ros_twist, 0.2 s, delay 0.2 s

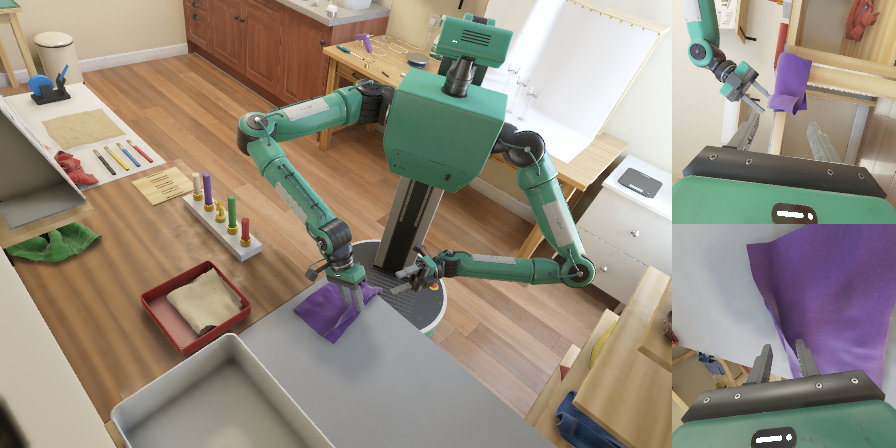R 614 -53 830, 16 48 -86, -37 -78 -51, 35. L 444 37 782, 77 -64 0, 0 1 -100, 71. Base. Camera 1306 21 1727, -72 -17 -67, -35 92 14

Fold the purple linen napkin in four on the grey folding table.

right_twist: {linear: {x: -0.032, y: 0.018, z: 0.000}, angular: {x: 0.00, y: 0.00, z: 0.00}}
right_gripper: {position: 0.035}
left_twist: {linear: {x: 0.000, y: 0.000, z: 0.000}, angular: {x: 0.00, y: 0.00, z: 0.00}}
left_gripper: {position: 0.071}
cmd_vel: {linear: {x: 0.000, y: 0.000}, angular: {z: 0.00}}
